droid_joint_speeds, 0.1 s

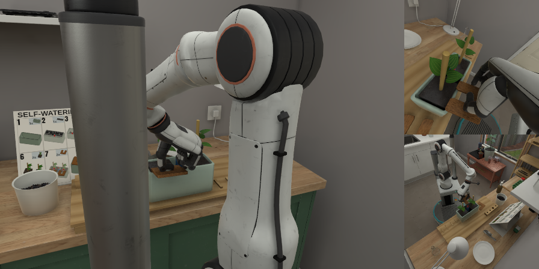R joints -32 -3 118 -63 82 97, 511 123 167, 15 9 -98, 36 -93 -3, 13, tips 25 43 155, 25 91 157, 9 63 90, -14 60 80, -31 59 73. Torso joints 527. Base. Camera -253 102 579, 93 -6 -35, -5 -100 5

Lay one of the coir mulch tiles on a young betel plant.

[0.01, 0.15, -0.15, -0.03, 0.05, -0.05, 1.00, 0.000, 0.000, 0.000, 0.000, 0.000, 0.000, 0.000, 0.000, 0.000, 0.000, 0.000, 0.000, 0.000, 0.000, 0.000, 0.000, 0.000, 0.000, 0.00]
